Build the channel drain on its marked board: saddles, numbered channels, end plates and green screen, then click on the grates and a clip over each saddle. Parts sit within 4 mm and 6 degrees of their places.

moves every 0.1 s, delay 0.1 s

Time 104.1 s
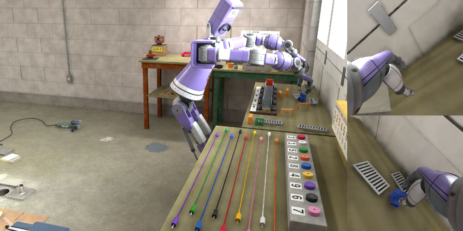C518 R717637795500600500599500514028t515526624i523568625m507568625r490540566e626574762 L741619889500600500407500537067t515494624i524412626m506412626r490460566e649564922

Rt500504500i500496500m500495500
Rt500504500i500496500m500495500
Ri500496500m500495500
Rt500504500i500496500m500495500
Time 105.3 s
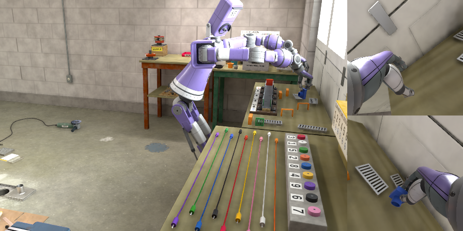C518 R715626794500600500598500519010t515534624i524560625m507559625r490540563e622568755 L741618889500600500407500537067t515494624i524412626m506412626r490460566e649564922

R466466474500482500500e473485459
R459476471500481501500r500500497e468490458
R456485468500482501500e463496458
R455491467500482501500
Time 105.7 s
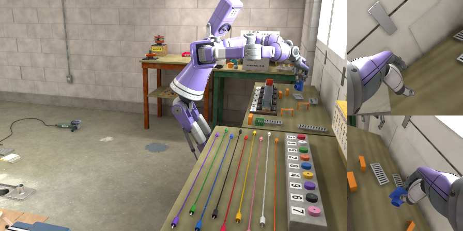C518 R700614783501600500590500543010t515534624i523560625m507559625r490540560e609563738 L741619889500600500407500537067t515494624i524412626m506412626r490460566e649564922

R455496466500482501500r500501498
R454500466500482501500
R454501466500482501500
R454501466501482501500r500501499
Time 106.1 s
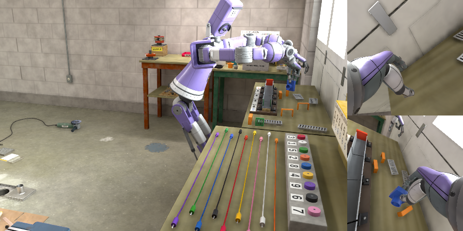C518 R681612769501600499576500565010t515534624i523560625m507559625r490541557e593567724 L741619889500600500407500537067t515494624i524412626m506412626r490460566e649564922

R454501466500482501500e464507481
R454502466500482501500e464504484
R455501466500482501500r500501499e465504487
R455501466500482501500e466504489
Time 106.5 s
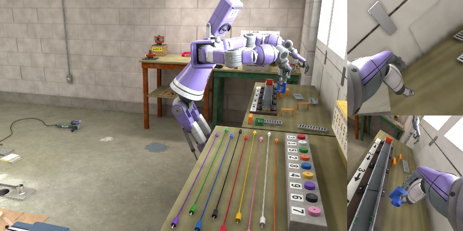C518 R662612755501600499557500582010t515534624i523560625m507559625r490542557e577570717 L741619889500600500407500537067t515494624i524412626m506412626r490460566e649564922

R455501467500482501500e470503492
R458503469500483501500
R468506476500486501500
R476513482500490502500
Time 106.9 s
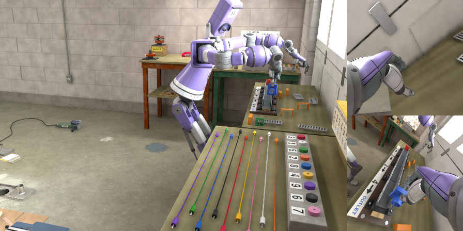C518 R645612742502600500536500593010t515534624i523560625m507559625r490543556e565571714 L741618889500600500407500537067t515494624i524412626m506412626r490460566e649563922

R488508491500495501500
hold
hold
hold
